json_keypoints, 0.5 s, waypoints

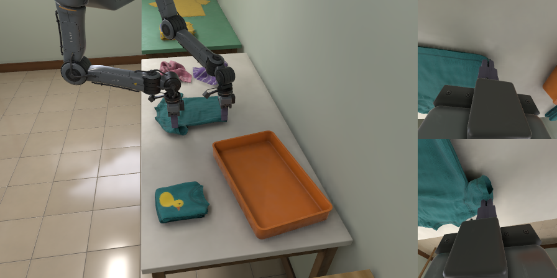R 309 -133 60, 1 -1 -100, 47 -88 1, 2. L 482 35 31, 3 -6 -100, 47 -88 7, 2. Base. Camera 869 -1180 933, -28 73 -63, 93 36 0
{"right": {"points": [307.9, -131.8, 179.7, 304.1, -123.3, 59.6, 314.4, -142.5, 59.9]}, "left": {"points": [478.2, 42.8, 151.0, 487.5, 25.5, 32.1, 477.0, 45.3, 30.5]}, "base": [0.0, 0.0, 0.000]}

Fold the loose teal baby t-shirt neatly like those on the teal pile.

{"right": {"points": [286.9, -89.2, 214.2, 285.9, -86.6, 93.8, 295.3, -104.2, 95.0]}, "left": {"points": [462.8, 72.2, 161.6, 480.0, 40.0, 46.8, 470.9, 57.3, 42.4]}, "base": [0.1, -0.1, 0.000]}
